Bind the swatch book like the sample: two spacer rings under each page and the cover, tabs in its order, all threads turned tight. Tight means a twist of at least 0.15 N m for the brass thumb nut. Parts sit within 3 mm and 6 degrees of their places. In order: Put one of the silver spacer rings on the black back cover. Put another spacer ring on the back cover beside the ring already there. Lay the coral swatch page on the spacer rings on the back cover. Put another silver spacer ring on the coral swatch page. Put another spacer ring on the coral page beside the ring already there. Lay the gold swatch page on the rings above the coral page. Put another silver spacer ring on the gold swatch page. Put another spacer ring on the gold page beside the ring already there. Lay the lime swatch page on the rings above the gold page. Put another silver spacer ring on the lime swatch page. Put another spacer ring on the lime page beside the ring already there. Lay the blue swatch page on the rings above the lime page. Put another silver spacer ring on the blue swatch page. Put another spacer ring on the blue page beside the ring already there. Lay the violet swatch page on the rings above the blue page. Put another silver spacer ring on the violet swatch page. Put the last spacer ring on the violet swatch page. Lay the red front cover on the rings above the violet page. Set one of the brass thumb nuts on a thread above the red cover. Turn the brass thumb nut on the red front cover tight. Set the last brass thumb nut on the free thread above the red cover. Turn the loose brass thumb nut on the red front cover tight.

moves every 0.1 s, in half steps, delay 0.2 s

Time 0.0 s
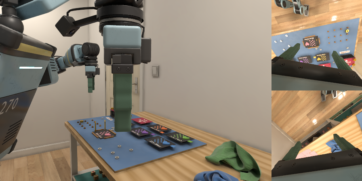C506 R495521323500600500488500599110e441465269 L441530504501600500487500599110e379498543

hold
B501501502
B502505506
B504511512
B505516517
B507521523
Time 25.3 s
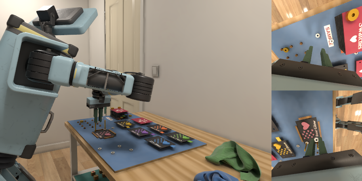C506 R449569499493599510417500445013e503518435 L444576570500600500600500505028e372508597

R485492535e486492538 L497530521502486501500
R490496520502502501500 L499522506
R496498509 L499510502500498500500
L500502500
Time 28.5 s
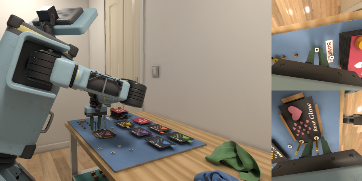C506 R445581507494599510415500447028e499523442 L444585576500600500599500515014e372512596

R557434511496500498500
R581462516496500498500
R596486518496500498540
R599504520498500499540
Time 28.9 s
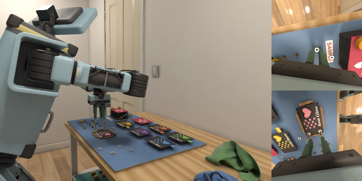C506 R454566508495600508415500448028e502514440 L444585576500600500599500515014e372511596

R599514520499500497540
R599518520497500496540
R599518520496500498540e504494497
R599518520496500498532e501492503
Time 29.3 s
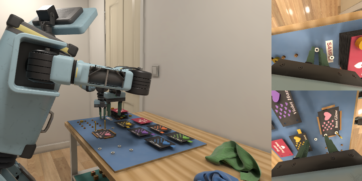C506 R476567513496600506415500447067e504513436 L444585576500600500599500515014e372511596

R600518518
R599516520499500497500
R599518520497502496500
R597518521
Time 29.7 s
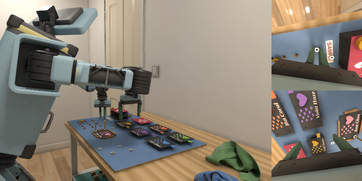C506 R498571517497600503415499447106e503513438 L444585576500600500599500515014e371511596

R595520520497500496500
R587526518
R573532516497500496500
R546534511
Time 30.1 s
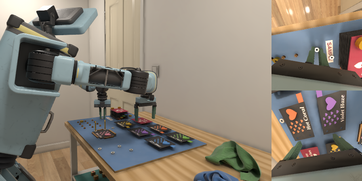C506 R519575521499600501415499448106e498514448 L444585576500600500599500515014e372511596

R523532507
R509522504
R502510501
R499504502
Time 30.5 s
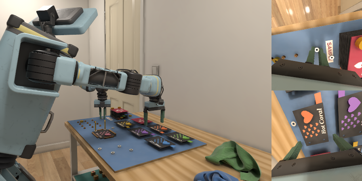C506 R528582523500600500415500448106e493516455 L444585576500600500599500515014e371511596

hold
hold
hold
hold
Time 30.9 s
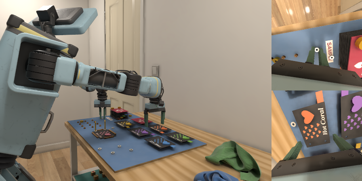C506 R528582523500600500415500448106e493516455 L444585576500600500599500515014e372511596

R500510500
R499520502498498499490
R499516502
R500506500500500500500
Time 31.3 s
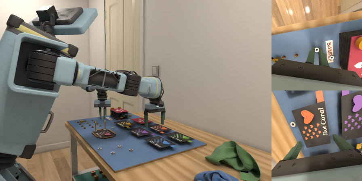C506 R528585523500600500415500447099e492517456 L444585576500600500599500515014e372511596

hold
hold
hold
R502500501500500500483
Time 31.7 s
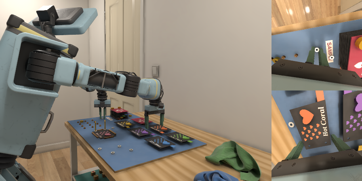C506 R528585523500600500415500447096e492518456 L444585576500600500599500515014e372511596

hold
hold
hold
hold
hold
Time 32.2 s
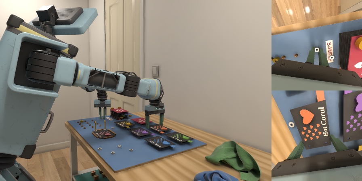C506 R528585523500600500415500447087e492517456 L444585576500600500599500515014e372511596

R490488497
R479476494e524484469
R460472487
R438476481
R424482473
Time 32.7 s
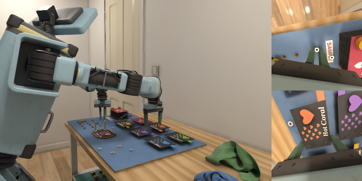C506 R523581522501600500415500447087e497515450 L444585576500600500599500515014e372511596

R416482472
R411484472e520496459
R410484471e516494468
R410484471e510496476
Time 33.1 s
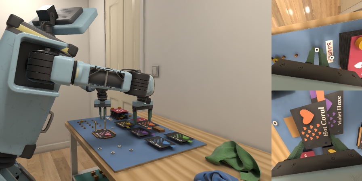C506 R505577516501600500415501447087e503515439 L444585576500600500599500515014e372511596

R410482471
R411484472
R411486472
R409484473
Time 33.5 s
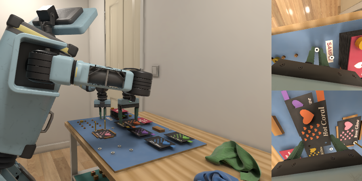C506 R486574509500600500415500447087e504514434 L444585576500600500599500515014e372511596

R410484474
R419486475e496496513
R427492477e495496515
R444500481
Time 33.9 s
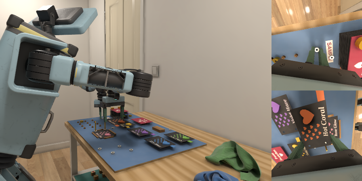C506 R467570503500600500415500447087e504515435 L444585576500600500599500515014e372511596

R463508489
R480508495
R494506499
R500504500
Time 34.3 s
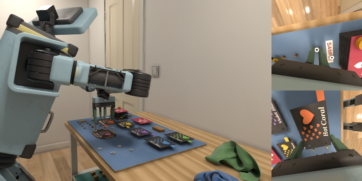C506 R457571500500600500415500447087e503516437 L444585576500600500599500515014e372511596

hold
hold
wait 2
R493502510
R487504522500498500500
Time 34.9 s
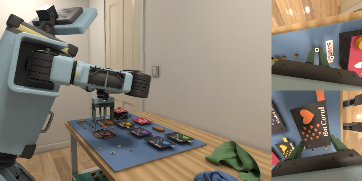C506 R457571500500600500415500447087e503516437 L444585576500600500599500515014e372511596

R484504528
R482504527
R488506521
R494506513
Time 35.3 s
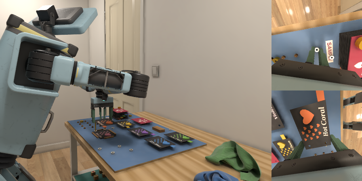C506 R455572505500600500415500447087e500517443 L444585576500600500599500515014e372511596

R497506505
R499508502
R500510500
R500512500
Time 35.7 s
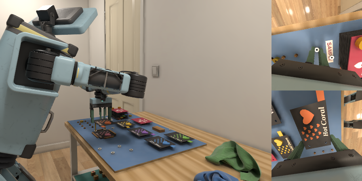C506 R453574507500600500415500447087e499518444 L444585576500600500599500515014e372511596

R500514500
R500514500
R500510500
hold
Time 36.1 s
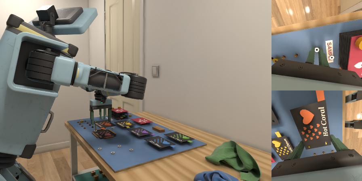C506 R453576507500600500415500447087e499519444 L444585576500600500599500515014e372511596

hold
hold
R502512501
R502526501
